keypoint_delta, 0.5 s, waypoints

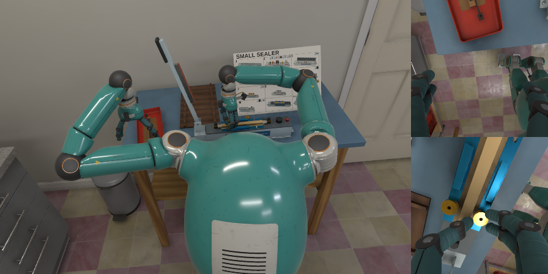R 45 730 907, -1 100 -1, 46 -1 -89, 17, tips 0 -18 145, 12 16 146, -12 17 146. L -308 652 771, 0 100 0, 99 0 -11, 126, tips 0 75 145, 12 -74 147, -12 -74 147. Base. Camera 826, -5 66 75, 100 8 0

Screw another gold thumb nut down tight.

R500505499486500478512501523t500503500i500498500m500497500 L499500499 B500500500
